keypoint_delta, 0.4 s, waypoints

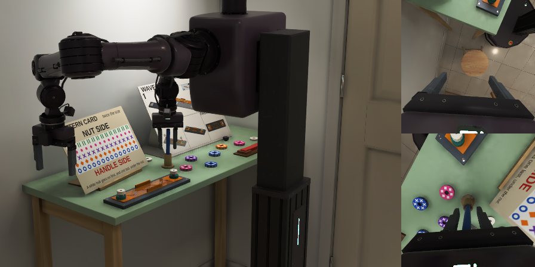R -119 650 2177, 0 100 0, -99 0 -12, 40. L -401 555 1637, 0 100 0, 91 0 -42, 100. Base. Camera 732, 0 27 96, 100 0 0

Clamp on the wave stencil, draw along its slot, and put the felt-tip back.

R499448500522500503482501498 L500500500 B501500500
